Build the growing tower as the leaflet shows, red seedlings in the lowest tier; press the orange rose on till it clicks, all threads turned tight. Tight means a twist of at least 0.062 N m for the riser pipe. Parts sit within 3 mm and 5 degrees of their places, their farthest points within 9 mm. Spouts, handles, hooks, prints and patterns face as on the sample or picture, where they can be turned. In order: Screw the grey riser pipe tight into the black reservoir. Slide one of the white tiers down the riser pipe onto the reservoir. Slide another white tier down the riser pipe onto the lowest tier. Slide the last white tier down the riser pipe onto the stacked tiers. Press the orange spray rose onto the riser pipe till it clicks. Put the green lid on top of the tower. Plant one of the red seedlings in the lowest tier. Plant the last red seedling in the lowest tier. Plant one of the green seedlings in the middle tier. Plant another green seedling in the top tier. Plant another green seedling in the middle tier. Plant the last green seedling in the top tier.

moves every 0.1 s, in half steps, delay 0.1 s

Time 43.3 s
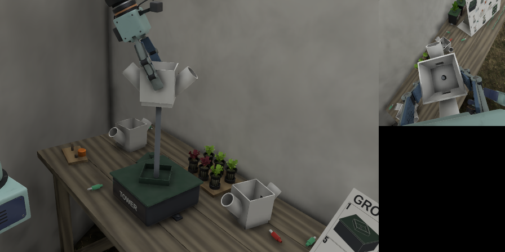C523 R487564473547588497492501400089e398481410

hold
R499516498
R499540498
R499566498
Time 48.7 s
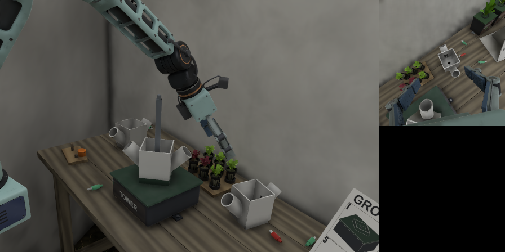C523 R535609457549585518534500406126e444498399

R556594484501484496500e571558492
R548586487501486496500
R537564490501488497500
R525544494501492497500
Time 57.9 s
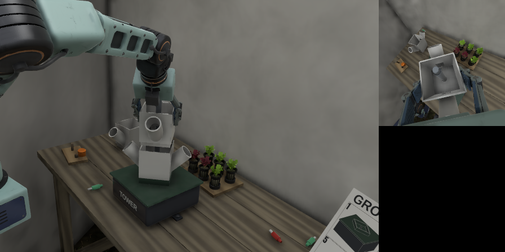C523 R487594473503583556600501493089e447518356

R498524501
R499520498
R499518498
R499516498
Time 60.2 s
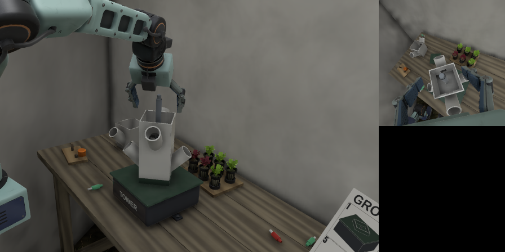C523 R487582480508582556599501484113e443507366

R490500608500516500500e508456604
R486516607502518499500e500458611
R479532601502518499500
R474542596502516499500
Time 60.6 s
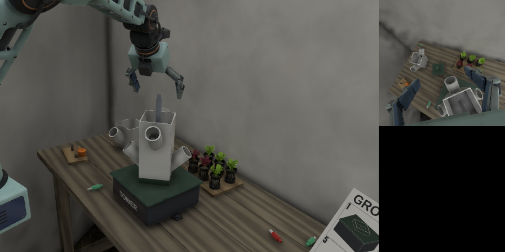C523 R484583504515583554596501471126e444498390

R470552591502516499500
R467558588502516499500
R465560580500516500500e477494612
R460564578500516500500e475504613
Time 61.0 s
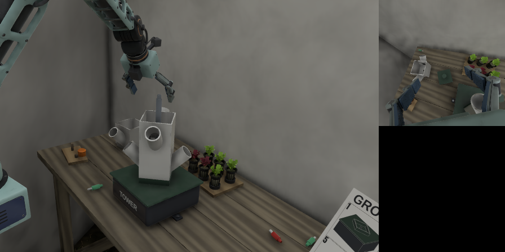C523 R477595524522583552592501460126e440496416

R456568575500518500500e469510615
R453568571500518500500e465516610
R448570569500516500500e463524608
R446570567500516500500e463530602
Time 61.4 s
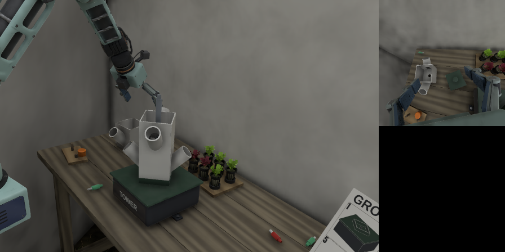C523 R467610541528583548586501448126e433500440

R443566566500516500500e466538597
R437566566498516501500e466546592
R436558562497516499500e465548582
R436548556499516498500e466546572
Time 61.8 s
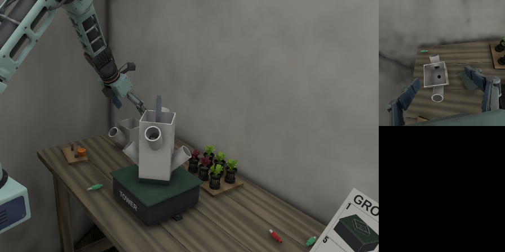C523 R454624556534583544579500438126e426509459

R446536547500512500500
R460524534500508500500
R480512515
hold
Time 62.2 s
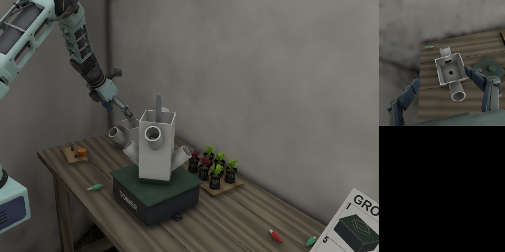C523 R443630565538583540573500432126e421515468

hold
hold
hold
R503486495
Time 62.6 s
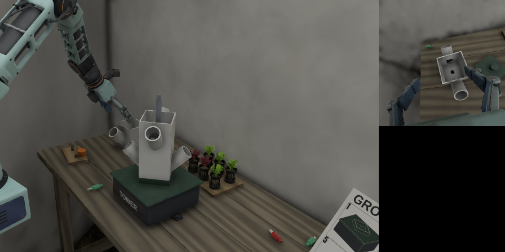C523 R443631565538583541573500432126e421515468

R507474487
R514482472501498502500
R521502460
R520514462498498501500
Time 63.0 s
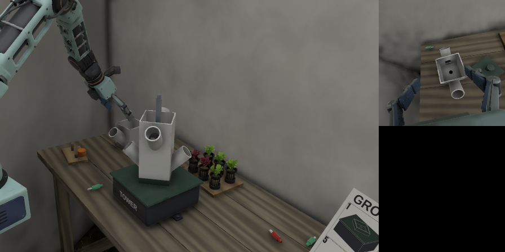C523 R446627560537583541574501433126e422511463

R515518474
R510514484
hold
hold
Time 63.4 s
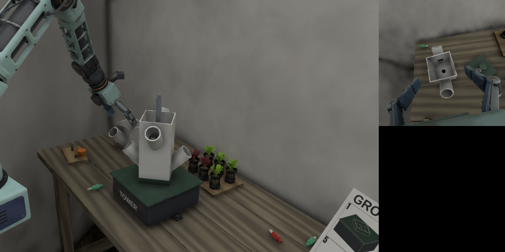C523 R449630555537583541574500433126e423510462

hold
R507518510
R514534519
R520544523
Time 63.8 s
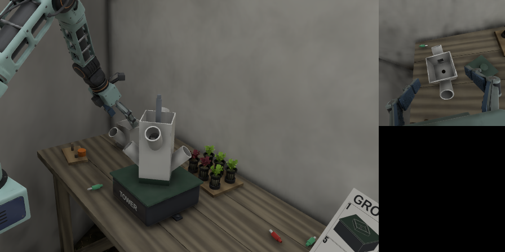C523 R450634557537584541574500433126e424513465

R522544522
R519540521e518538524
R514534519
R513528515
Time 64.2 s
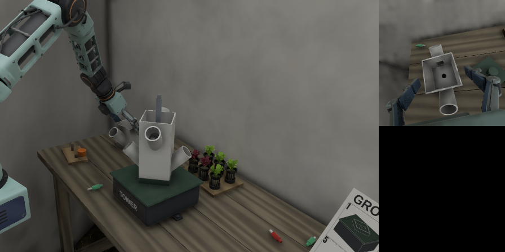C523 R454643562537584541574500433126e427521470

R510522512
R506512506
hold
R500500500
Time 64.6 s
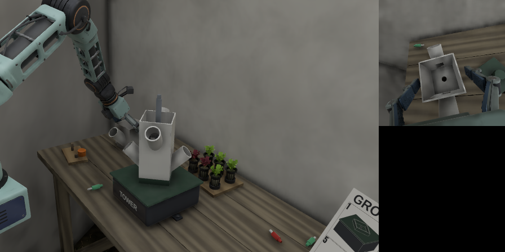C523 R455646563537583541574500433126e427524472

R500500500500500500460
R500500500500500500460
R500500500500500500460
R499500498500500500463
hold
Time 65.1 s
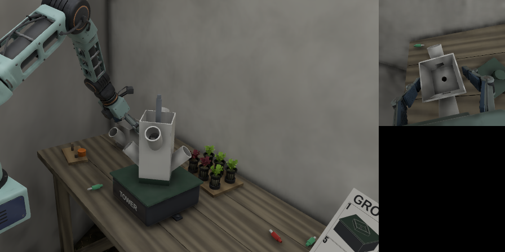C523 R455646563537583541574500433102e427524472

hold
hold
hold
R500500500500500500492
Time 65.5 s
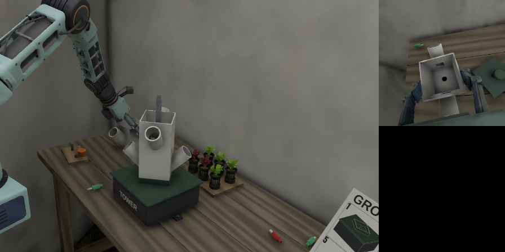C523 R455646563537583541574500433090e427524472

hold
hold
R501478502
R503454497500502500500
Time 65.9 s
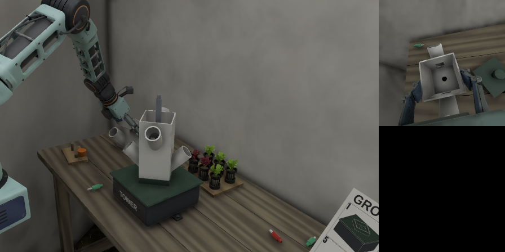C523 R455646563537584541574500433089e427523472

R510428480500510500500
R518416459500518500500
R526406443500524500500
R531404433500528500500
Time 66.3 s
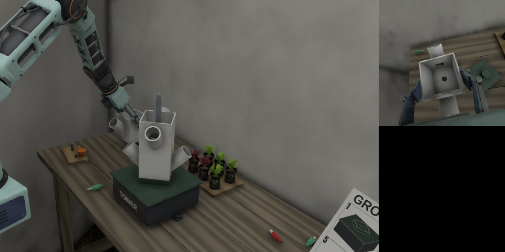C523 R458630557540584537567500426089e426511462

R531402432499530498500e488440437
R532402429499530498500
R534400428500530500500
R534400428500530500500
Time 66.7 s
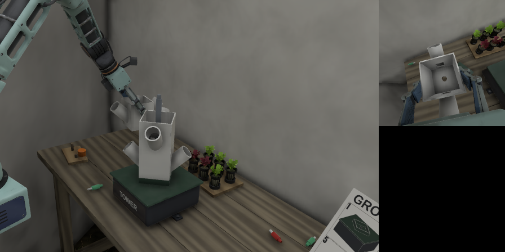C523 R465609542548584527550500413089e423499448

R535400430499532498500
R533402431499532498500
R532402429499530498500
R532402429500530500500
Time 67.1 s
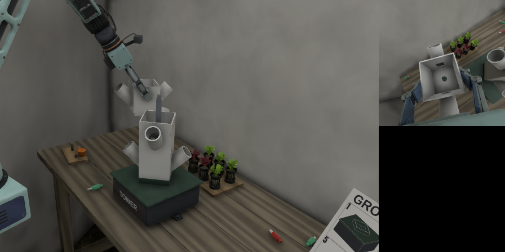C523 R472587527553584516528500404089e417490436

R535402430500532500500
R535402432499532498500
R531406433499530498500
R527414439499526498500
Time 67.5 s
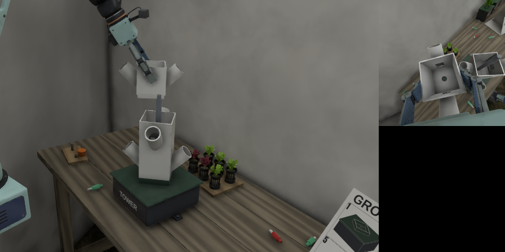C523 R480566512554584503506500400089e411486427

R523434453499520498500
R516456470499514498500
R508476485
hold
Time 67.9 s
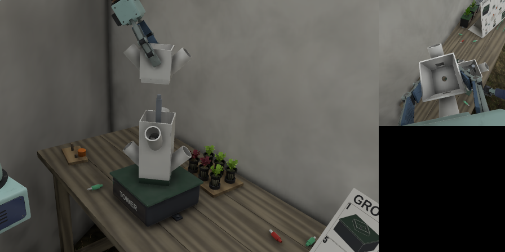C523 R484554503555584496492500400089e410485425

hold
R500498500500500500500
hold
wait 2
R502498480
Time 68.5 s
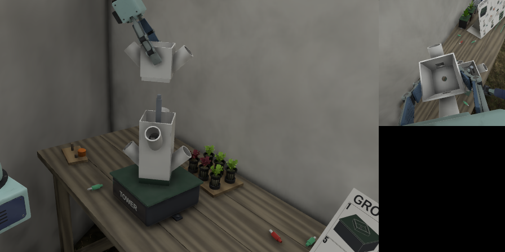C523 R484554502555583496492500400089e410485425

R504498459
R505498437
R507498424502502499500
R508498418
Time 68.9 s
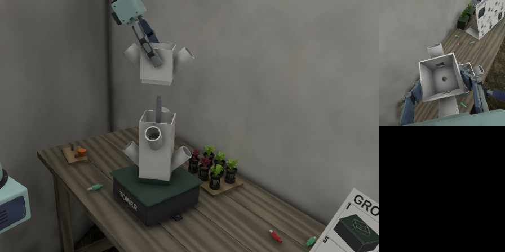C523 R485554492555583496492501400089e403482416

R506500418
R505508429
R505514444
R502522468
